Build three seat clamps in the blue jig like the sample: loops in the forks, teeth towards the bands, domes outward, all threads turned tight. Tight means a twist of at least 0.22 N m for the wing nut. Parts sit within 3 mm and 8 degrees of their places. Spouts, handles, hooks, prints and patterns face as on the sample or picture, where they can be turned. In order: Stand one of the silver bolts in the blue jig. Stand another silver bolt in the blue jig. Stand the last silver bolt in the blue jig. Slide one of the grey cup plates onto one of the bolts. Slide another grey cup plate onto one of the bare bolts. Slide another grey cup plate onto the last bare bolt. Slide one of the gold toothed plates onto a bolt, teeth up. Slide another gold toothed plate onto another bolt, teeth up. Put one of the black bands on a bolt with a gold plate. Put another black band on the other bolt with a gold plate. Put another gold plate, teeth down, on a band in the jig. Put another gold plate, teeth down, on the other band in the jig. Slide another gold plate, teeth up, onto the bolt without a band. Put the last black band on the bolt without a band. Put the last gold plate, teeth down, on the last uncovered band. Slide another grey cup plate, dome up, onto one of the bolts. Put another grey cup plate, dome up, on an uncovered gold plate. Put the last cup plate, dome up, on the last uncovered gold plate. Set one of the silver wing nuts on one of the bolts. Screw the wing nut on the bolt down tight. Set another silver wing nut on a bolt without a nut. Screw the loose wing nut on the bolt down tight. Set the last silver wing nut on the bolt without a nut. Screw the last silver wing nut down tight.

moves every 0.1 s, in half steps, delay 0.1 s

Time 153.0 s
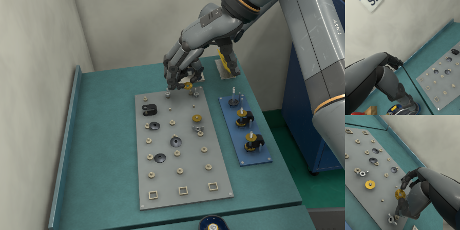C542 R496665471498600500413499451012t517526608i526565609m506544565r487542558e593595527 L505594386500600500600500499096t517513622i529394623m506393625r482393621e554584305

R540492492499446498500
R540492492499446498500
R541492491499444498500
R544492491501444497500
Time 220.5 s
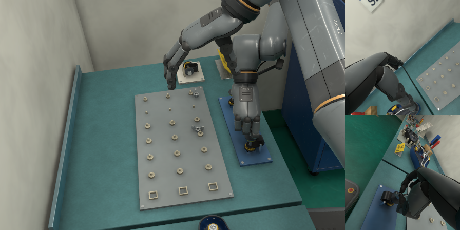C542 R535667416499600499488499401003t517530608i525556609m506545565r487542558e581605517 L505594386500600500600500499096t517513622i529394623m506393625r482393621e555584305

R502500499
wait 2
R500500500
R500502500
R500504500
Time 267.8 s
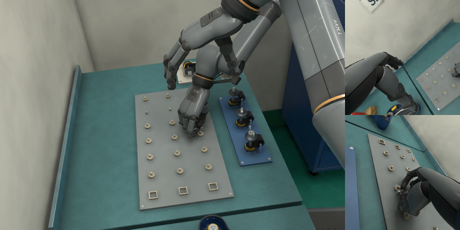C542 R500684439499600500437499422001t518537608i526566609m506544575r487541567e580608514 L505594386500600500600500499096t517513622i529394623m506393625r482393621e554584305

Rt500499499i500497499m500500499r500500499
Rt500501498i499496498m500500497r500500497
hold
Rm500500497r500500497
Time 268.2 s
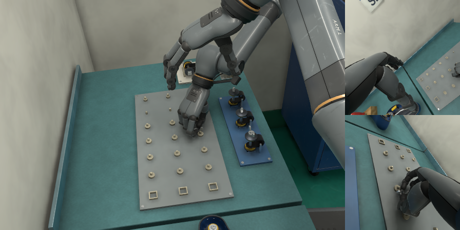C542 R499684439499600500437499422000t517537606i526564608m506544572r487541564e580608514 L505594386500600500600500499096t517513622i529394623m506393625r482393621e554584305

Ri500499500m500500497r500500497
Rt500499500m500500497r500500497
Rm500500497r500501498
hold
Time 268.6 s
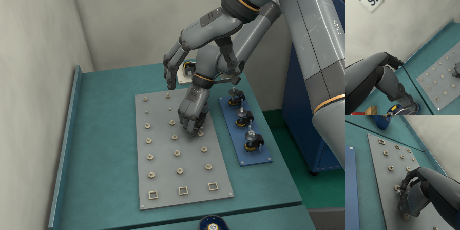C542 R499684439499600500437499422001t517536606i525564608m506544569r487541561e580608514 L505594386500600500600500499096t517513622i529394623m506393625r482393621e554584305

Rt500500501m500500499
Rt500501500m500500501
Rm500500501
Rt500502500i500499500m500501500
Rt500501500m500500499
hold
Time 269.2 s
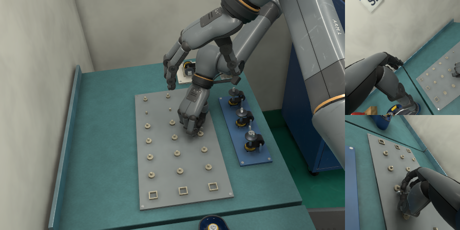C542 R499684439499600500437499422000t517537607i525563608m506544568r487542561e580608514 L505594386500600500600500499096t517513622i529394623m506393625r482393621e554584305

hold
R500500500
Ri500500499
Rt500499500i500501500
Rt500498500i500502500
Rt500497500i500503500
Rt500496500i500504500
Rt500492501m500500502r500500502
Rt500492501m500500505r500499504
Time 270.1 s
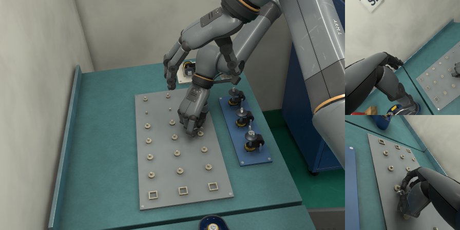C542 R499684439499600500437499422006t517533607i526567608m506544568r487542561e580608514 L505594386500600500600500499096t517513622i529394623m506393625r482393621e554584305

Ri500499501m500500505r500499504
Rm500500504r500499503
Rr500500502
Rt500499500m500500502
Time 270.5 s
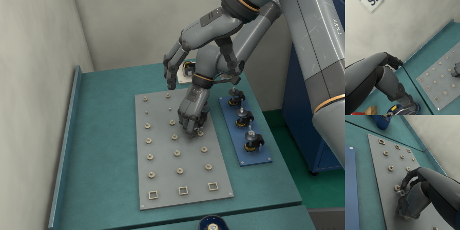C542 R499684439499600500438499422012t517526608i526567609m506544573r487540565e580608514 L505594386500600500600500499096t517513622i529394623m506393625r482393621e554584305

R500492500r500500501
R500480500
R492470503
R479464508500498500500
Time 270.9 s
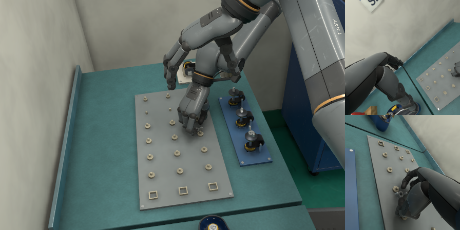C542 R499681439499600500437499422013t517526608i526567609m506544575r487540566e579607515 L505594386500600500600500499096t517513622i529394623m506393625r482393621e554584305

R472466513
R474476511
R482486509
R492494505
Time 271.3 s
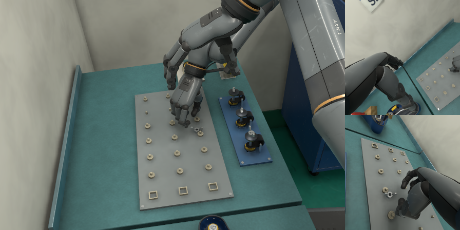C542 R494675442499600499438499421013t517526608i526567609m506544575r487540566e576603515 L505594386500600500600500499096t517513622i529394623m506393625r482393621e554584305

hold
hold
hold
R510510494500496500500
R519522486500492500500
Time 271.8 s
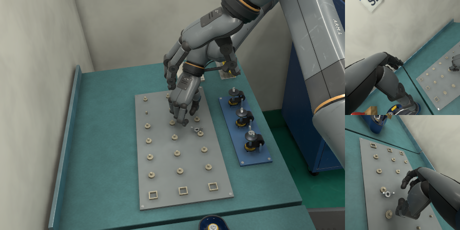C542 R494675442499600500438499421013t517526608i526567609m506544575r487540566e576603515 L505594386500600500600500499096t517513622i529394623m506393625r482393621e554584305

R524532482500490500500
R521534484498490501500
R515530490
R507524496500498500500
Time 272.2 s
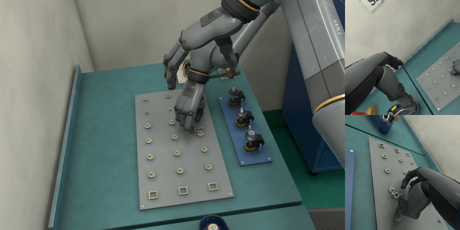C542 R498682439498600499444498417013t517526608i526567609m506544575r487540566e577606514 L505594386500600500600500499096t517513622i529394623m506393625r482393621e554584305

R500514500
hold
hold
hold
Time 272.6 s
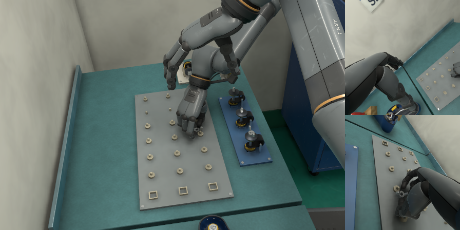C542 R498684438498600499444498417013t517526608i526567609m506544575r487540566e577607513 L505594386500600500600500499096t517513622i529394623m506393625r482393621e554584305

Rt500505500i499495500
hold
Ri499495500
Ri499495500
Rt500501500i499495500
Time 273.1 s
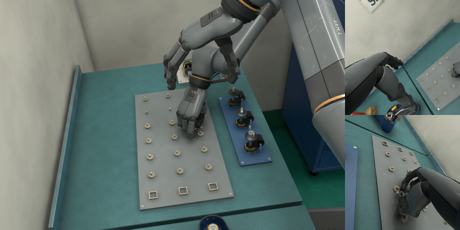C542 R498684438498600499444498417005t517531608i525560609m506544575r487540566e577607513 L505594386500600500600500499096t517513622i529394623m506393625r482393621e554584305

Rt500502500i499495500
Rt500498500i500499500
Rt501501498i500498498m500500499r500500499
Rt501503498i500497497m500500497r500500497
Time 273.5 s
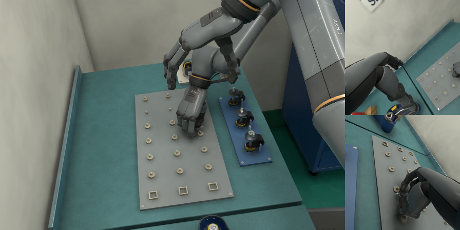C542 R498684438498600499444498417004t517530608i525558609m506544575r487540566e577607513 L505594386500600500600500499096t517513622i529394623m506393625r482393621e554584305

Ri500498498
Rt501504499i500496499m500500497r500500497
Rm500500497r500500497
Rt500504499m500500497r500500497
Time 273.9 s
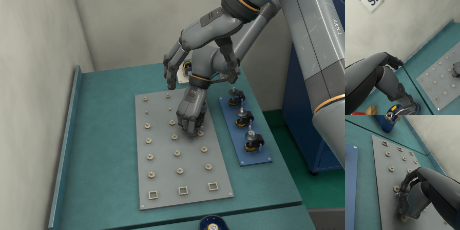C542 R498684438498600499444498417003t517531607i525557609m506544571r487540562e577607513 L505594386500600500600500499096t517513622i529394623m506393625r482393621e554584305

Rm500500497r500500497
hold
R500494500m500500497r500501498
R500480500
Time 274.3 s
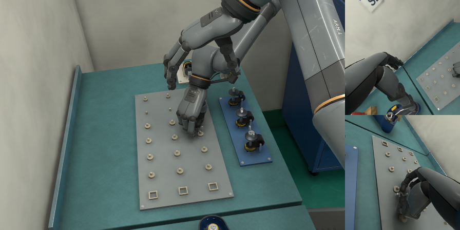C542 R499684438499600499444499417003t517531607i525557609m506544567r487541559e577606513 L505594386500600500600500499096t517513622i529394623m506393625r482393621e554584305

R510464501500494500500
R527454502500486500500
R549450502500474500500
R569450504500460500500
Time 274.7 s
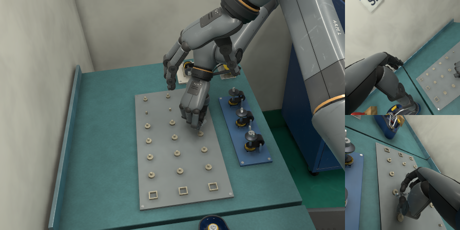C542 R504675439498600499453498412003t517531607i525557609m506544566r487541558e578600518 L505594386500600500600500499096t517513622i529394623m506393625r482393621e554584305

R581452506500454500500
R581454506500454500500
R571460505501464497500
R553470502501476497500
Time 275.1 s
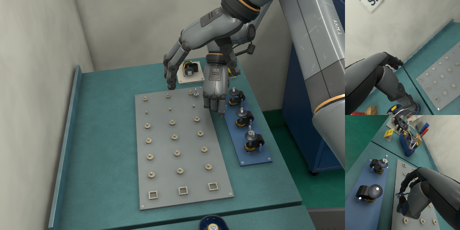C542 R519666440497600499480499402003t517531607i525557609m506544566r487541558e581591524 L505594386500600500600500498096t517513622i529394623m506393625r482393621e554584305

R532484501501486497500
R514494500
hold
hold
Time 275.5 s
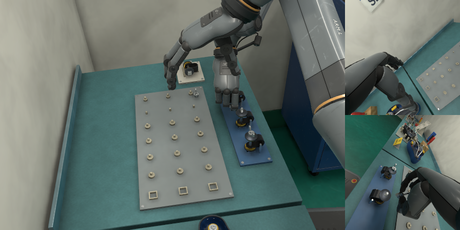C542 R525663440499600499488499401003t517531607i525557609m506544566r487541558e583587527 L505594386500600500600500499096t517513622i529394623m506393625r482393621e554584305

hold
R517500501
R535504504
R542508507
R536510505498500501500
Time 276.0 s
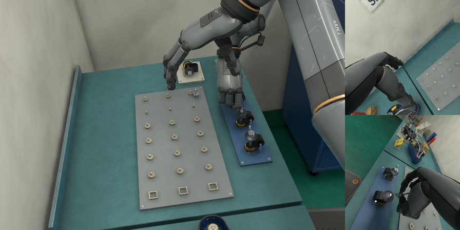C542 R529664441499600500488499401003t517531607i525557609m506544566r487541558e586585529 L505594386500600500600500499096t517513622i529394623m506393625r482393621e554584305

R520510502
R504508500
R498506497
R496504498
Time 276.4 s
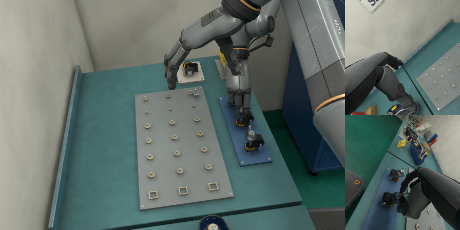C542 R533666441499600499488499401003t517531607i525557609m506544566r487541558e588585529 L506594386500600500600500499096t517513622i529394623m506393625r482393621e554584305

R499504498
R500504500
R500506500
R500506500
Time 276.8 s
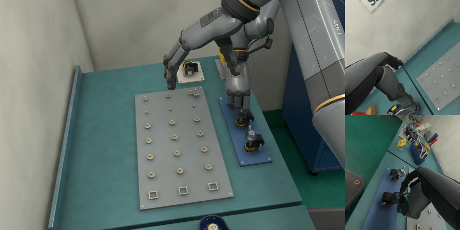C542 R532667441499600499488499401003t517531607i525557609m506544566r487541558e588586529 L505594386500600500600500499096t517513622i529394623m506393625r482393621e554584305

hold
hold
hold
R500500500
R500502500
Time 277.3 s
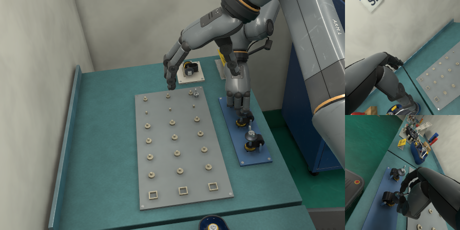C542 R532668441499600499488499401003t517531607i525557609m506544566r487541558e588587529 L505594386500600500600500499096t517513622i529394623m506393625r482393621e554584305

R500504500
R500504500500506500500
R500504500500538500500t501505499i499495497m500501499r500501499e535520504
R501502502501570497500e573546504
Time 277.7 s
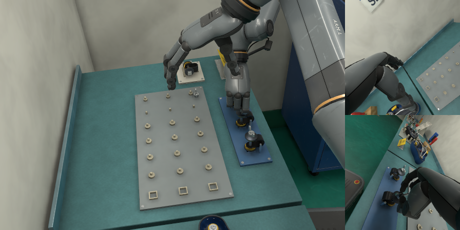C542 R532668441498600499483499401003t516531607i525557609m506544566r487541558e590588529 L505594386500600500600500499096t517513622i529394623m506393625r482393621e554584305

R504502502499588498500
R502502503500594500500
R501502502500596500500
R499502503500598500500
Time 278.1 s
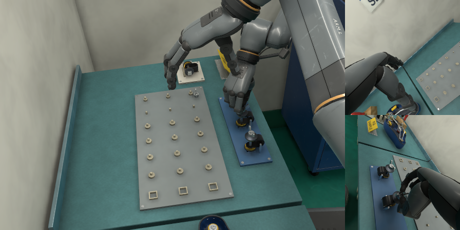C542 R532668442500600499428499430003t516531608i525557609m506545565r487542557e610605524 L506594386500600500600500498096t517513622i529394623m506393625r482393621e555584305

R500502504501598502500
R500502504501598502500
R502502503500598500500
R504502502500592500500
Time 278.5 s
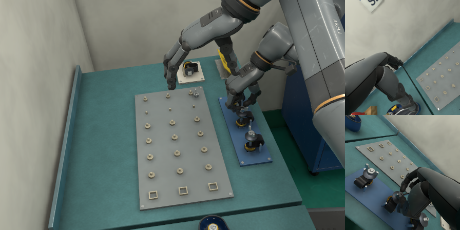C542 R532668442499600498401499485003t516531608i525557609m506545565r487542557e623621510 L506594386500600500600500499096t517513622i529394623m506393625r482393621e554584305

R503502501502562499500
hold
hold
hold
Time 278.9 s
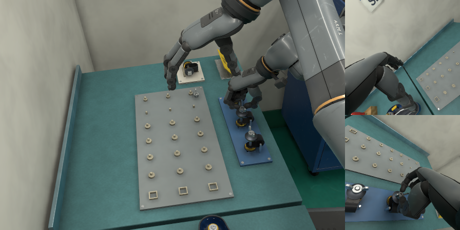C542 R533668442499600499404500529003t516531608i525557609m506545565r487542557e627631494 L505594385500600500600500499096t517513622i529394623m506393625r482393621e555584305

Rt502502499i500497498
Rt500501500i500499500
Rt500499500i500501500
Rt500498500i500502500
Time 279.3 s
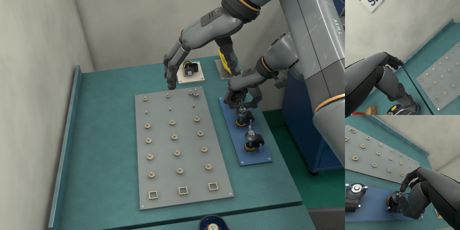C542 R533668442499600499404500529003t516531608i525557609m506545565r487542557e626631494 L506594386500600500600500499096t517513622i529394623m506393625r482393621e555584305

Rt500497500i500503500
Rt500497500i500504500m500500501
Rt501498500i501506500m500499505r500499504
Rt501500500i500504500m500499507r500499505
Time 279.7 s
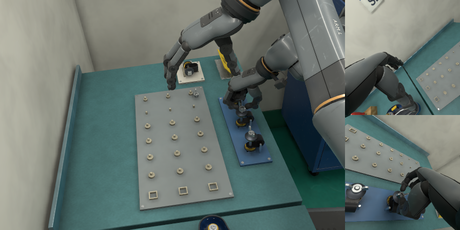C542 R533668442499600499404500529007t516528608i525560609m506545565r487542557e627631494 L505594386500600500600500499096t517513622i529394623m506393625r482393621e555584305

Rm500500506r500499505
Rm500500505r500499505
R500496500500480500500r500499504
R500490500501438502500e489456580
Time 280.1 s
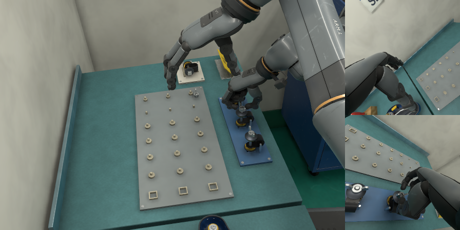C542 R533668442499600499404500528009t517528608i525564609m506544574r487540565e626630496 L505594386500600500600500499096t517513622i529394623m506393625r482393621e555584305

R500486500499404503500e473424619
R500484500498392501500r500500501e451402625
R497484499498390501500
R497488495500388500500
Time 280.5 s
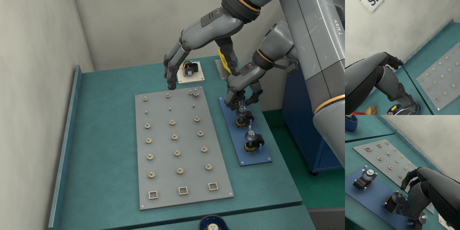C542 R533666442499600499408499461009t517528608i525564609m506544574r487540567e617611520 L506594386500600500600500498096t517513622i529394623m506393625r482393621e554584305

R497490495500394500500
R497494499498402501500
R497498502497408499500e404418516
R497498502500406500500
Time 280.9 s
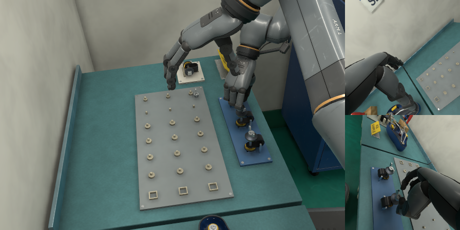C542 R532665442498600500460499408009t517528608i525564609m506544574r487540567e595589530 L505594386500600500600500499096t517513622i529394623m506393625r482393621e554584305

R499496498500402500500
R501496494499396498500
R502498492499392498500
R503498493500390500500
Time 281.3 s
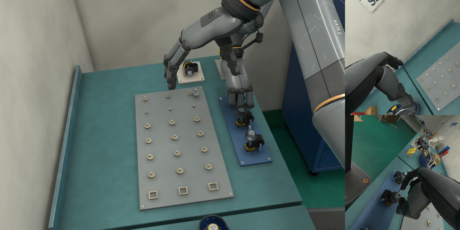C542 R532664441498600499531500405009t517528608i525564609m506544574r487540567e579589524 L505594386500600500600500499096t517513622i529394623m506393625r482393621e554584305

R502498496500388500500
R503506498500388500500
R503514498502396499500
R501518497502462499500
